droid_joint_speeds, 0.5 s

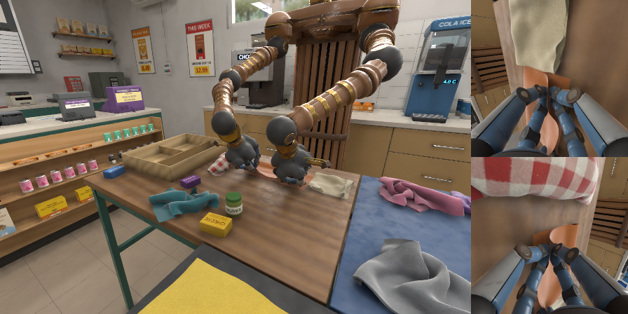R joints 13 68 -90 48 97 -107 -97, 657 -82 33, -64 0 -77, -55 70 46, 3, tips 0 -11 180, 11 2 183, 0 12 182, -11 -1 182. L joints 14 76 -110 48 115 -99 -102, 665 118 33, -64 0 -77, 54 71 -45, 1, tips 0 11 181, 13 -2 181, 0 -10 183, -13 3 181. Torso joints 385. Base. Camera 1377 333 391, -77 -53 -36, -56 83 -2

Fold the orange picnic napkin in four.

[0.03, 0.01, 0.00, 0.06, -0.04, 0.05, 0.03, 0.92, 0.000, -0.027, 0.002, 0.030, -0.003, -0.002, 0.001, 0.029, 0.001, -0.031, 0.000, -0.001, 0.03, 0.02, 0.01, 0.07, -0.04, 0.06, 0.03, 0.92, 0.000, 0.027, 0.002, 0.027, 0.003, 0.002, 0.001, -0.026, -0.009, -0.028, -0.002, 0.003, 0.000, 0.000, 0.000, 0.000]
